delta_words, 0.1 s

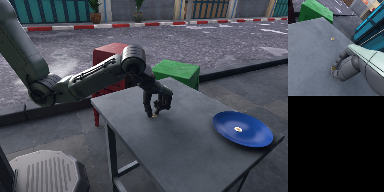R 51 404 581, -5 100 -4, 81 6 58, 5, tips 19 39 149, 21 73 150, 8 52 90, -13 49 80. Camera 1124, 1 50 87, 100 -3 0

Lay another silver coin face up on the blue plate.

R left 33 down 1 near 23 tipaway 0 open 1t500500500i500500500m500500500r500500500
